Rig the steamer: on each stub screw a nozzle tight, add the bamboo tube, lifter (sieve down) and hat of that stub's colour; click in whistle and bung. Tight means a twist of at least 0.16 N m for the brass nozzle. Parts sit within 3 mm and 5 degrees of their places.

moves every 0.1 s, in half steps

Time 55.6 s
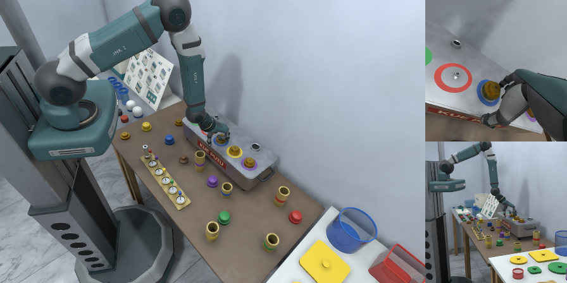C546 R517689431500600500592500538046t515508624i514595625m507544574e478550410

R466500478i499490501
R459500493500498500500i501489501
R459500510500494500500i503488501
R462500527498490500500i504488501
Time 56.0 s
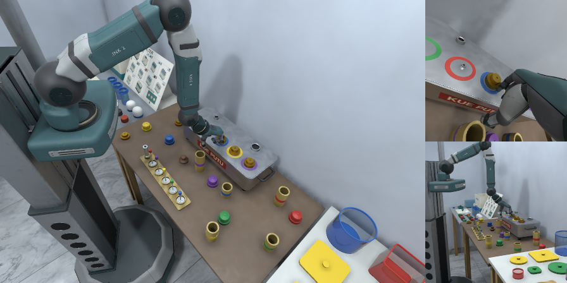C546 R510689427500600501593499538041t515508624i512584625m507544574e477549409

R476502544498488500500i503495500
R494502548500488502500i503500500
R512502541500492502500i502504500
R524500532i501508501
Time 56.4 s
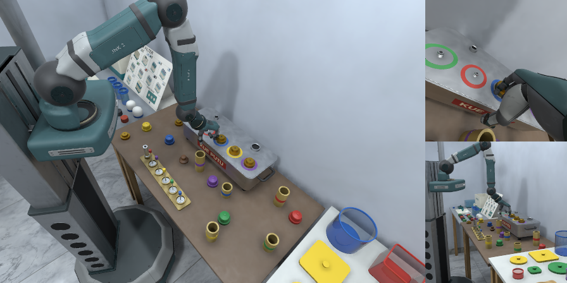C546 R508689435500600500590500545035t515509624i517573624m507544574e475549414

R536500522i500512501
R543500509500502500500i499516501
R543502491500506500500i498518500
R539502472500508500500i497516500
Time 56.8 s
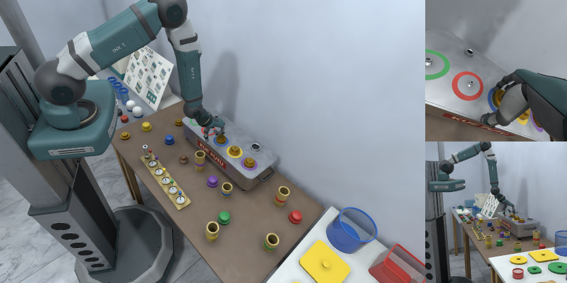C546 R515689438500600500590500544042t515509624i519587626m507544574e476550414

R523500458500510500500i496506499
R505500456500510500500i497500500
R490500463500508500500i496496500
R480500467i497493500
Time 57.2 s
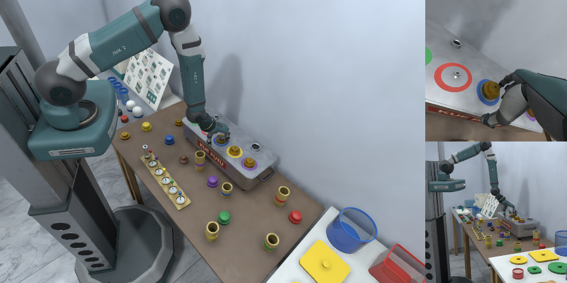C546 R517689431500600500592500538046t515508624i515596624m507544574e478550410

R482500480500502500500i498490501
Ri500489501
Ri501490501
Ri502491500
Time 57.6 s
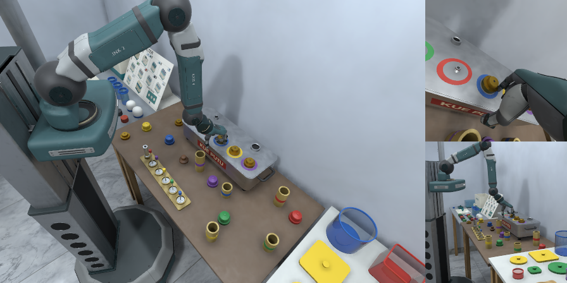C546 R515689428500600500593500537043t515508624i512589625m507544574e478549409

Ri503492500
Ri503493500
Ri503494501
R495500503i503495501
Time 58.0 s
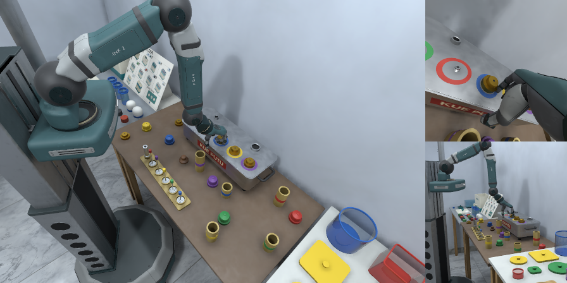C546 R515689428500600500593500537040t515508624i513584625m507544574e478549409

R481500504i503496501
R464500505500496500500i503497500
R460500514500492500500i504497500
R465502529498488500500i504500500
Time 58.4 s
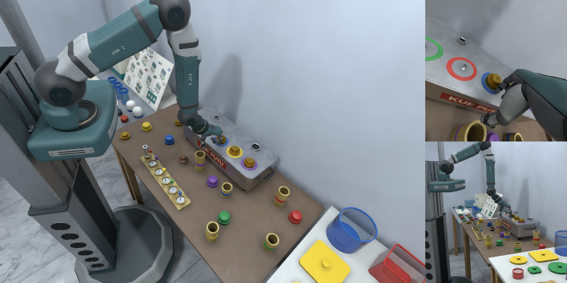C546 R510689428500600500592500539038t515509624i515579625m507544574e477549410

R481502541500488500500i503503501
R497502542500490500500i502506501
R516500540500492500500i501508500
R529500537i500511500
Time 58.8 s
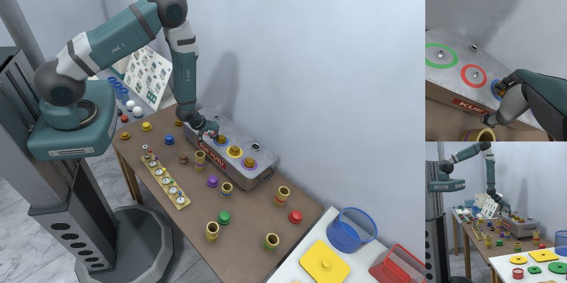C546 R508689435500600500589500545035t515509624i518575626m507544574e475549414

R531500535500496500500i500514500
R530500531i497517500
R535500518i497515499
R538500502500504500500i497501499
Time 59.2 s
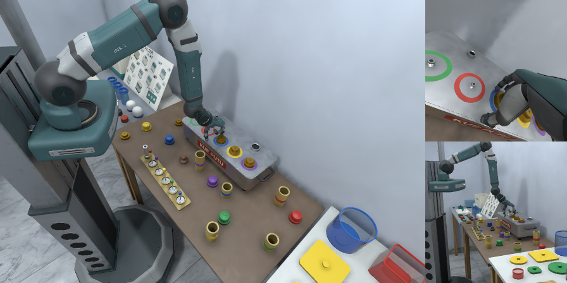C546 R515689441500600500588500547043t515509624i517590625m507544574e475550416

R540498486500508500500i498496500
R538498475500510500500i499495500
R525500481
Ri500498500
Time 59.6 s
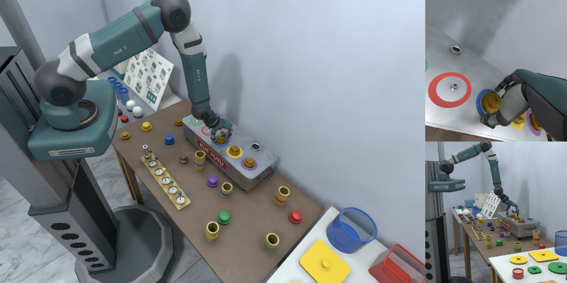C546 R522689438500600500591500542042t515508624i515586625m507544574e477551413

hold
hold
Rt500504500i500494500
R500500498t500505500
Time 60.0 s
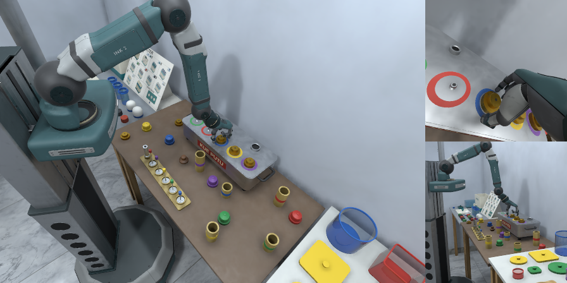C546 R522689437500600500591500542040t515509624i515584625m507544574e477551412

Ri500494500
Rt500504500i500495500
Rt500504500i500495500
Ri500495500
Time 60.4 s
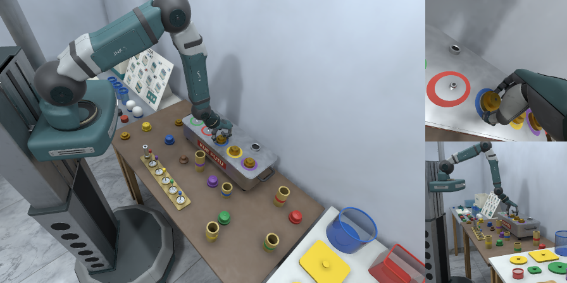C546 R522689437500600500591500542032t515514624i515577625m507544574e477551412

Rt500504500i500495500
Rt501500500i501500500
Rt501505499i501495499m500500499
Rt501512498i501489498m500500497
Rt501516498i501485497
Rm500500497
Rt501516498i502484497m500500497
Rm500500497
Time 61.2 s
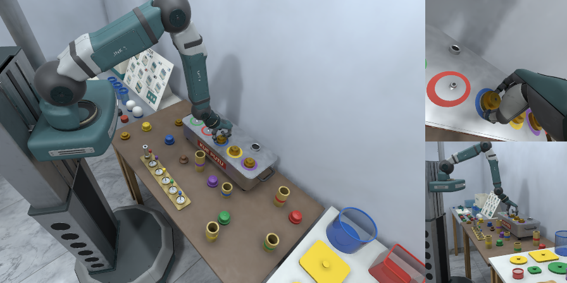C546 R522689437500600500591500542026t515517624i515573625m507544570e478551412

Rm500500497
Rm500500497
hold
Rm500500497
hold
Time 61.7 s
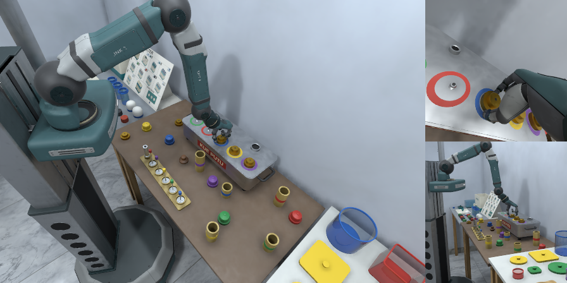C546 R522689437500600500591500542026t515517624i515573625m507544567e478551412

Rm500500497
hold
hold
Rm500501499
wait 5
R500500502
hold
hold
hold
Rt500503500i500498500m500500502
Rt500495500i500505500
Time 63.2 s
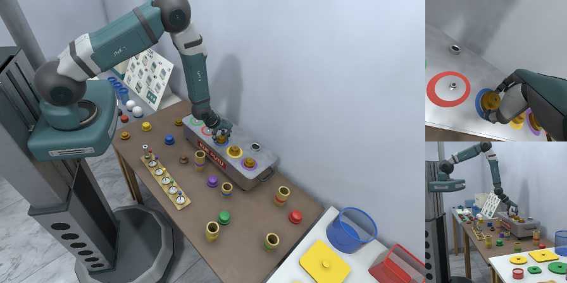C546 R522689437500600500591500542027t515517624i515574625m507545563e477551412

Rt496496500i505504500m500500503
Rt488499500i513501500m500500503
Rt481505500i518495500
Rt481509499i517492500
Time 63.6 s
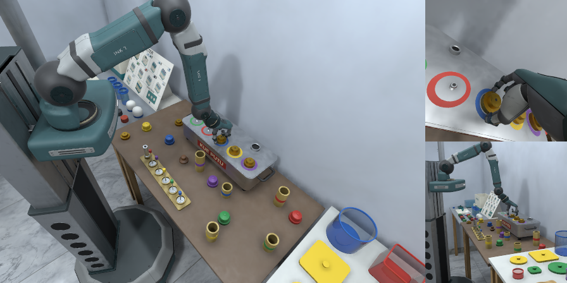C546 R522689437500600500591500542031t504514625i527576625m507545567e477551413

Rt490511500i509491500m500500501
Rt501514500i499487498m500500501
Rt510517500i492483496m500500502
Rt512517500i490483496
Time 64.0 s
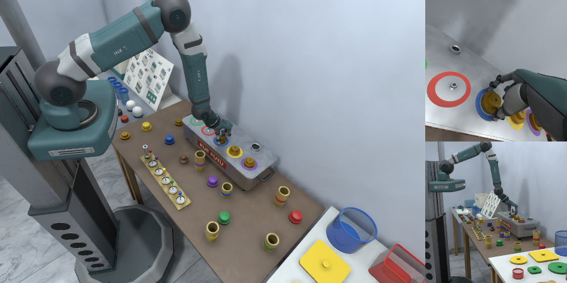C546 R522689437500600500591500542015t494525624i535566625m507545568e477551413

Rt515511501i491486497
Rt515511500i490487496
Rt517511499i489487495
Rt518512498i489488495
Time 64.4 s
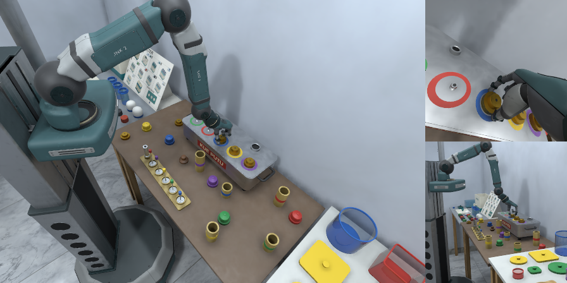C546 R522689437500600500591500542018t496523624i532567625m507545569e477551413

Rt519513498i489487495
Rt520514497i489487495
Rt521515497i491486496
R499498496t520517497i493484496
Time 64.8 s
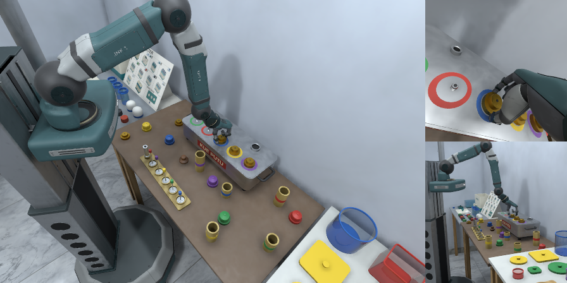C546 R522689438500600500591500543024t501519623i519571625m507545569e477551413

hold
R499496496t515511499i498489498
Rt516500501i498500500
Rt517494501i498506500
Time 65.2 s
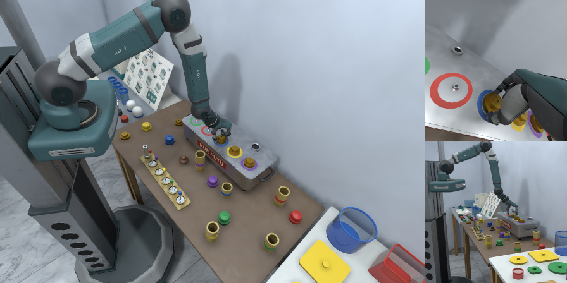C546 R521689438500600500590500543028t511516624i515574626m507545569e477551413

Rt510496501
hold
R503500495t499498500i501501500
Rt498499500
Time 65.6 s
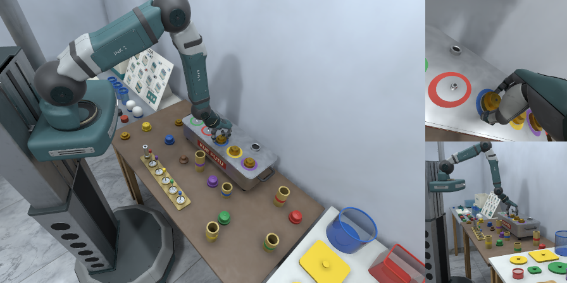C546 R522689437500600500591500542034t517513625i514578625m507545569e477551413

Rt500501500i500501500
Rt499501500i500501500m500499503
Rt499502500i500502500m500499505
Ri501501500
R500490500t500495500i501506500
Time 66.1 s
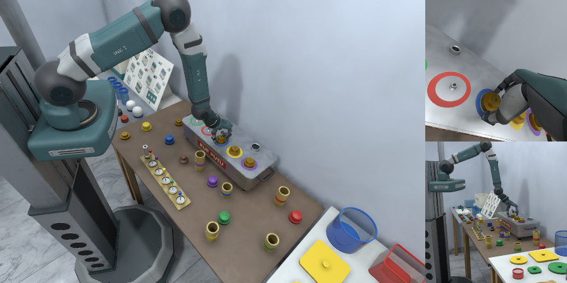C546 R522689437500600500591500542033t515514625i515579625m507544573e477551413

R500472500t500495500
R485454503500498500500
R461440508500494500500
R433452516500490500500
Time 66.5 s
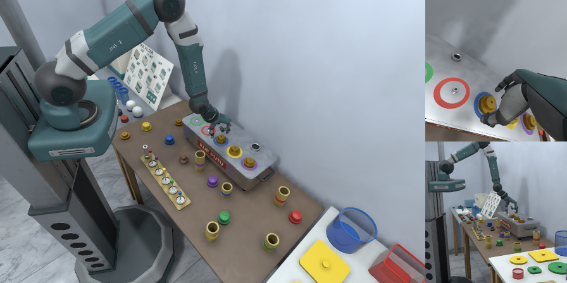C546 R518680438500600500590500544040t515509625i515585625m507544574e473543412

R409480522500486500500
R396508527500482500500
R394520528500480500500
R393524530500478502500
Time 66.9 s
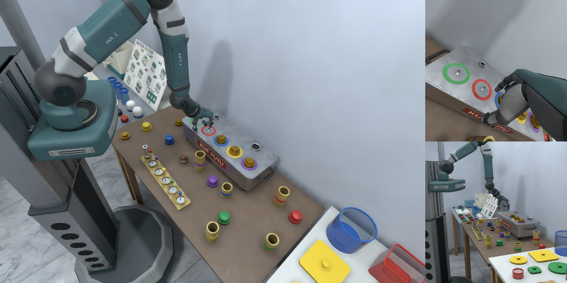C546 R498679443501600500584499555040t515509625i515585625m507544574e467539418

R393526530500478502500
R393526530500476500500
R392526534502474500500
R394526539500472502500
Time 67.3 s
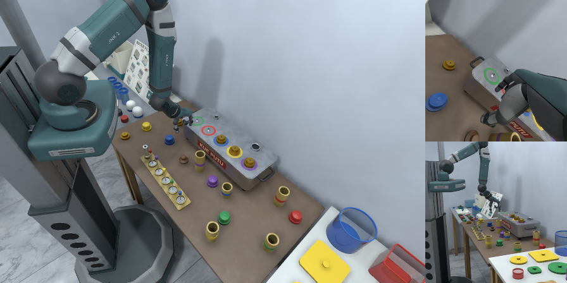C546 R475685449501600500573499569040t515509625i515585625m507544574e461544430

R396526545500468502500
R401526552500468500500
R403524559502466500500
R406522566502466500500
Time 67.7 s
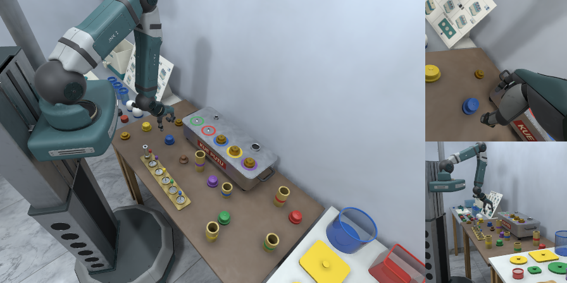C546 R455690459501600500554500584040t515509625i515585625m507544574e450551445

R409522571500468502500
R408522566500468502500
R402520557500468500500
R396520539502468500500
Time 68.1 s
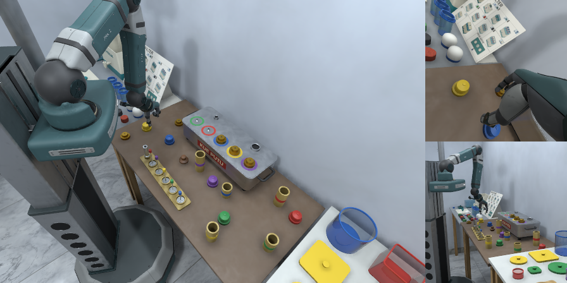C546 R436695473500600500532500595040t515509625i515585625m507544574e433555455

R390520519502468500500
R387522500500468500500
R388526486500468502500
R396536478500470502500
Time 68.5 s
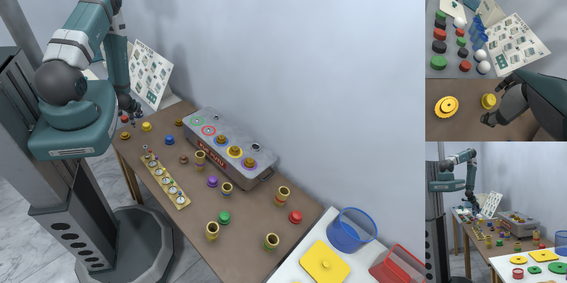C546 R413700474501600500509500600040t515509625i515585625m507544574e415560461

R409552474500474502500
R434556474502480502500
R464548476
R485532484500496500500
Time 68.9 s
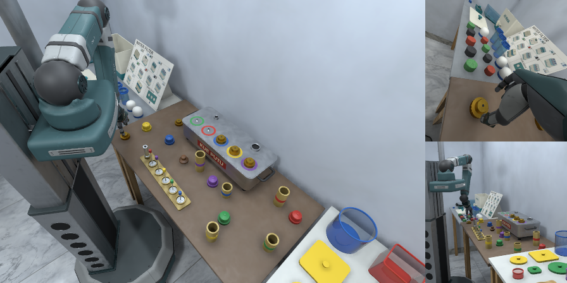C546 R400710469500600500495500600040t515509625i515585625m507544574e403573464

R495514493
R498502498500500500500
hold
hold
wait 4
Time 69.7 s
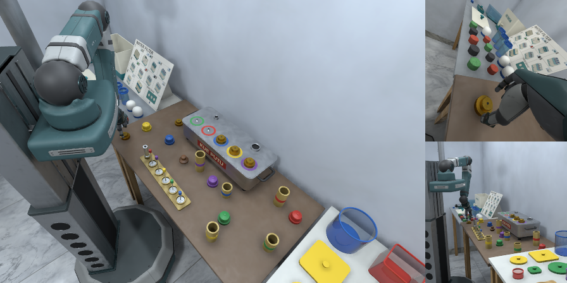C546 R399713468500600500494500600040t515509625i515585625m507544574e403575465

R500520498t500506500i500495500
R501540496
R501540496i500495500
R500526498t500504500i500495500
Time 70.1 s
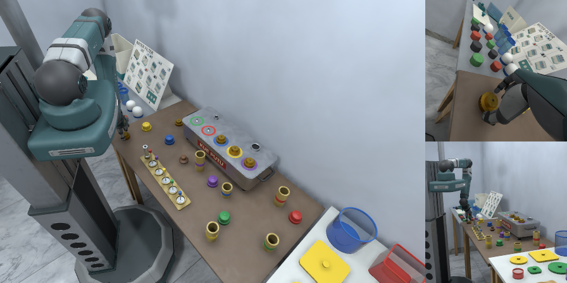C546 R399719467500600500494500600033t515514625i515580625m507544574e403582465

R500512500t500503500i500495500
Rt500503500i500495500
Rt500504500i499500500
Rt500502500i500497500
Rt501508499i501491499m500500498
Rt501513497i502485497m500500497
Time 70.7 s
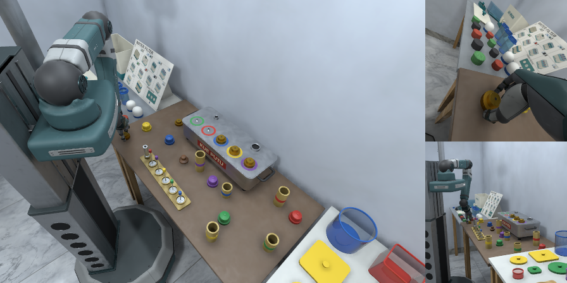C546 R399720467500600500494500600027t515517625i515576625m507544573e403584465

R500498500t501515497i502484497m500500497
R502482502t501517497i502483497m500500497
R507464504500504500500i501484497m500500497
R533450509500512500500m500500497
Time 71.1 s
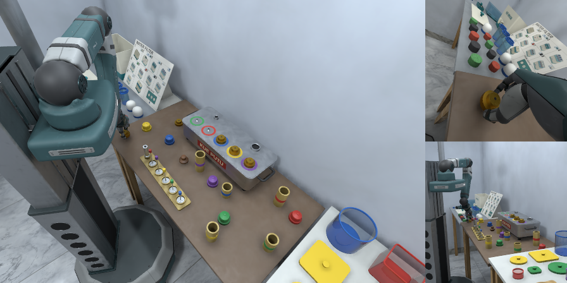C546 R399717468500600500495500600026t515518624i516574625m507544569e403580465

R563440513500520500500m500500497
R584442518500526500500
R596452521500530500500m500500497
R600458519500530500500
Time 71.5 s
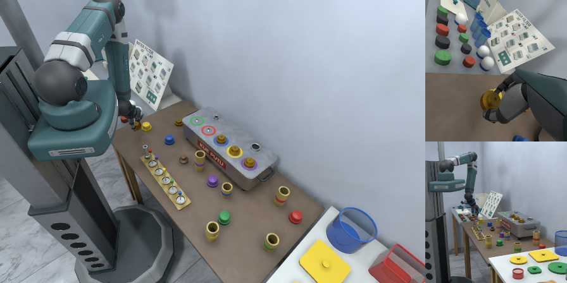C546 R418704472500600500516500599026t515518624i515574625m507544566e418567462

R601460516500528500500m500500497
R602460501500528498500
R603460487500530498500
R602458483500530500500m500501499
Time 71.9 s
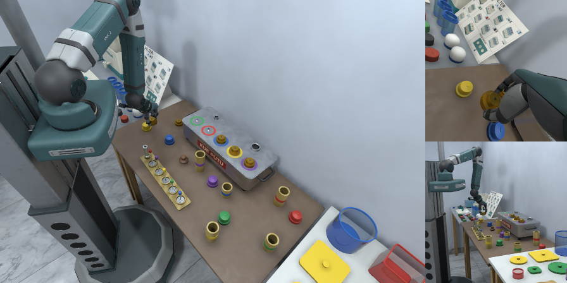C546 R439696472500600500537500593026t515518624i515574625m507544563e434557455

R602458483500528500500
R603456487500526498500
R604456490500526498500
R604456494500524500500
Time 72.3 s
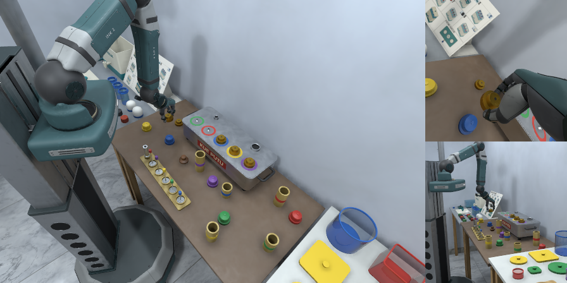C546 R460687470500600501554500584027t515518624i515574625m507545563e447547444

R603458496500522500500
R603458497500520500500
R603462497500520500500
R600480499500518498500
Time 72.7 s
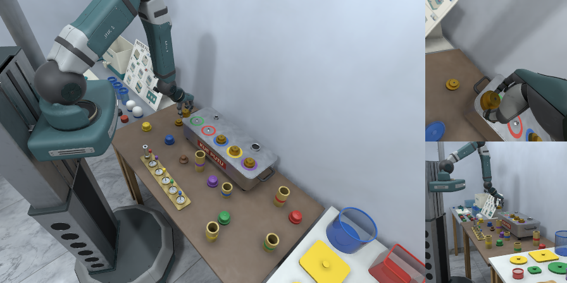C546 R481679470500600500567500574027t515518624i515574625m507545563e453540434

R592502499500514498500
R562520499500510500500
R529528498
R509520498
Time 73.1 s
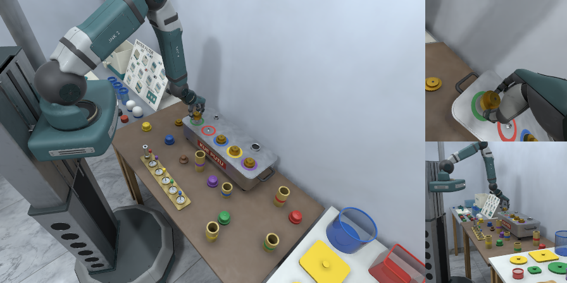C546 R492683470500600500571500570027t515518624i515574625m507545563e460544432

R502506498
hold
hold
R500504500500500500500
R500510500
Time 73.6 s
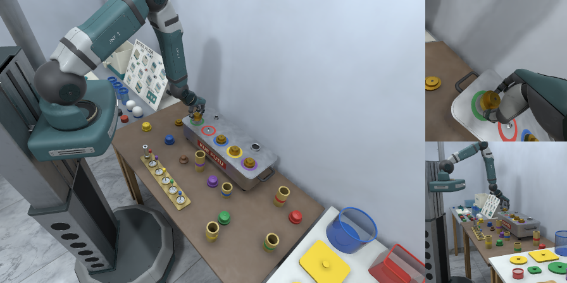C546 R493684470500600500571500570027t515518624i515574625m507545563e460546432

R500514500t500516497
R500514500
R500512500
R500510500
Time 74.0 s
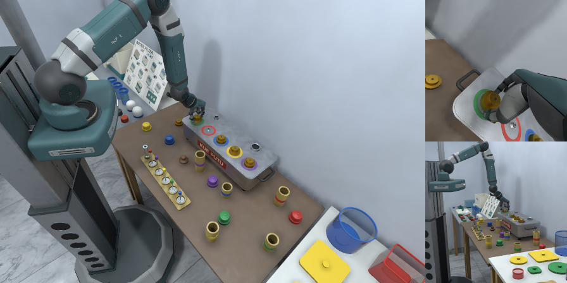C546 R493687470500600500571500570027t514518624i515574625m507545563e461549433

hold
hold
hold
R497502497t501512498i502488498
R495500495t500504500i500496500
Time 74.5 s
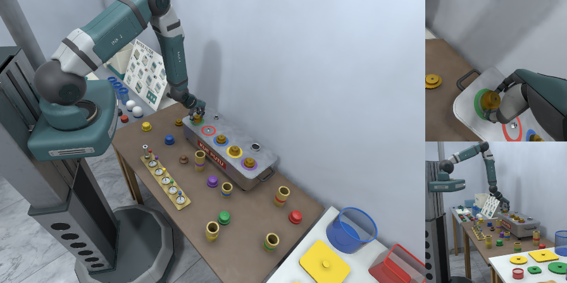C546 R493688470500600500571500570027t514518624i515575625m507545563e462549434

R491502492t500499500i500501500
R491504486t500496500i500502500
R496506472500504500500t500493500i500502500
R500508461500506500500t501490500i501505500m500499505
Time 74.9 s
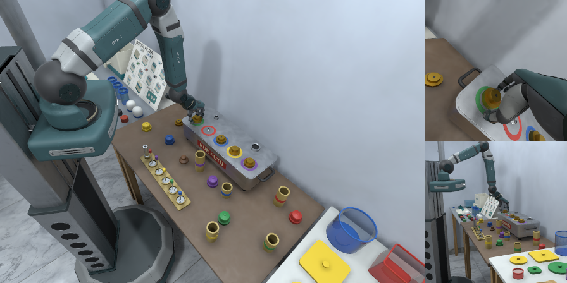C546 R492688467501600501572499569034t514516624i514583626m507545563e462549433

R491506455500506502500t501493500m500499506
R481502455500504502500m500500506
R469500463i501496500m500500506
R460500475500498500500i502493500m500500505
